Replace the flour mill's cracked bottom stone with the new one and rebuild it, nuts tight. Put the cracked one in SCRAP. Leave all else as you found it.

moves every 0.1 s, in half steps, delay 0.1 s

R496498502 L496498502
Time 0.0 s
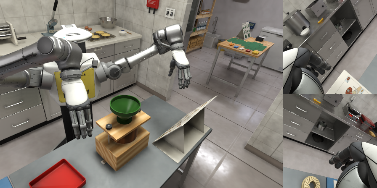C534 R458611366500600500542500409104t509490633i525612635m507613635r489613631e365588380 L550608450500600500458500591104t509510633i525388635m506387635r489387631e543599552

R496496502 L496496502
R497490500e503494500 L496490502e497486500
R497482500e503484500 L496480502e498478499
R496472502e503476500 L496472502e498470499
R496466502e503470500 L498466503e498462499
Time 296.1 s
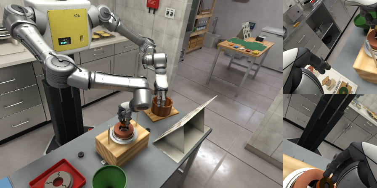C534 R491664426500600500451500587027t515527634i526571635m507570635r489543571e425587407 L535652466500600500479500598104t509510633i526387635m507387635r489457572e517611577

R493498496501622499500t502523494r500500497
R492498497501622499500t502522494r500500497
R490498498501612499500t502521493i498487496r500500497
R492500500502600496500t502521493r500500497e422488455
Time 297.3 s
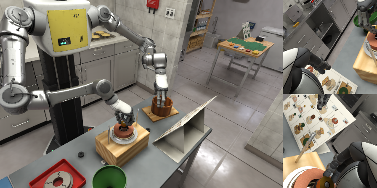C534 R490664425500600501597501475026t515530634i526572636m507571635r489546561e382616396 L535651466500600500479500598104t509510633i526387635m507387635r489457572e517611578

R497498508497624500500t501519494i498485496e575564603
R497498508496592501500t501520494
R497498508496544501500t501519494
R497498506499512501500t500519495
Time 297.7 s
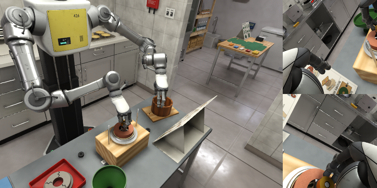C534 R490664425501600500555500416025t515530634i526573636m506571635r489547560e393630414 L535652466500600500479500598104t509510633i526387635m507387635r489457572e517611577

Rt500519495
R496498501500500500500t500519495
Rt500519494
Rt500519494
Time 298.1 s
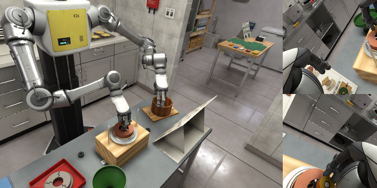C534 R490664425501600500553500415025t515530634i526572636m506571635r489547560e394631416 L535652466500600500479500598104t509510633i526387635m507387635r489457572e517611578

Rt500519494
Rt500519494
Rt500511497i499491498m500494498
R500498506500498500500t500501500i500499500m500499500
R498498507500494500500t500499500i500501500m500501500
R498498507500490500500
R498498504500474500500t500499500i500500499m500500499
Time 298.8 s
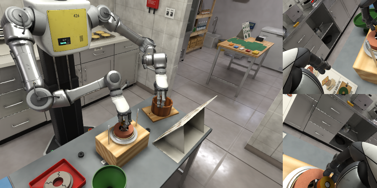C534 R490664426501600500554500416028t515529634i526574636m506573636r489547560e394631416 L535652466500600500479500598104t509510633i526387635m507387635r489457572e517611578

R499498501500444500500i499500500
R496498501500416500500t499495500i499504500m500503499e453456426
R494498500500396500500t499496500r500498505
R494498497501384501500i500502499m501502499
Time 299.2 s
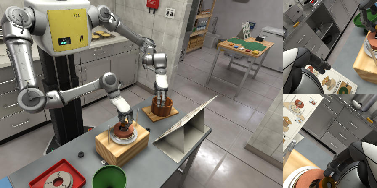C534 R490664426500600499581500441032t515527634i525576636m506576636r489547560e388626407 L535652466500600500479500598104t509510633i526387635m507387635r489457572e517611578

R496496496503380500500i500499499r500499506
R497494497504384499500r500499506
R499494496504394499500m500499501
R499496496504402499500r500499503
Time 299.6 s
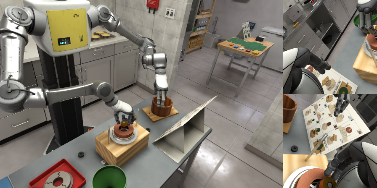C534 R490664426499600498598502521037t514525634i525577635m506578635r489545568e383607390 L535651466500600500479500598104t509510633i526387635m507387635r489457572e517611578

R500496494503406500500
R500494494503406500500
R500492500503400500500r500500501
R498494504503390500500
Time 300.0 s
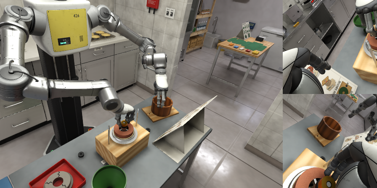C534 R490665425500600498561501579036t514525634i525577635m506577636r489544571e394589386 L535652466500600500479500598104t509510633i526387635m507387635r489457572e517611578

R501494504501382501500
R501494504500378503500
R500496506500378503500
R498496504498380504500e614482604
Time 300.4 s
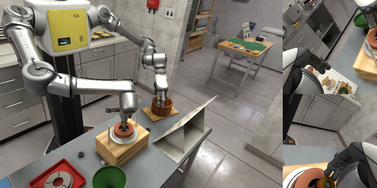C534 R490664425502600500483500599036t514525634i525577635m506577636r489544571e414590398 L535652466500600500479500598104t509510633i526387635m507387635r489457572e517611578

R497496503497402503500
R496494501497446503500
hold
hold
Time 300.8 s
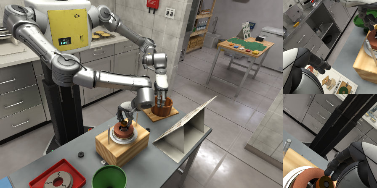C534 R491664426501600501426500568036t514525634i525577635m506577636r489544571e429587412 L535652466500600500479500598104t509510633i526387635m507387635r489457572e517611577

hold
hold
Rt500502500m500498500
Rt501505500i500496500m500495500
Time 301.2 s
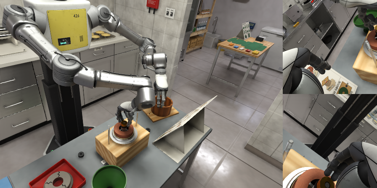C534 R491664425500600500426500567036t514525634i525577635m506577636r489544571e430587413 L535652466500600500479500598104t509510633i526387635m507387635r489457572e517611577

R496498501500502500500t501505500m500494500
R494498500t501505500i500496500m501494500
R494498500500506500500t500499500i501500500m501494500
R494498500500512500500t500505499i500499500m500498499
